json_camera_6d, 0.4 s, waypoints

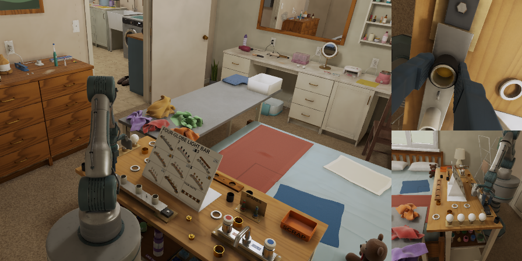R -452 211 1706, -7 88 47, 62 -32 72, 36. Base. Camera 1863, 7 -88 -46
{"arm": {"position": [-0.452, 0.211, 1.706], "rotation": [-0.782, -0.341, 0.522, 0.619, -0.325, 0.715], "gripper": 0.036}, "base": [0.000, 0.000, 0.000]}

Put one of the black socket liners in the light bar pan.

{"arm": {"position": [-0.453, 0.211, 1.707], "rotation": [-0.782, -0.340, 0.522, 0.619, -0.324, 0.716], "gripper": 0.048}, "base": [0.000, 0.000, 0.000]}
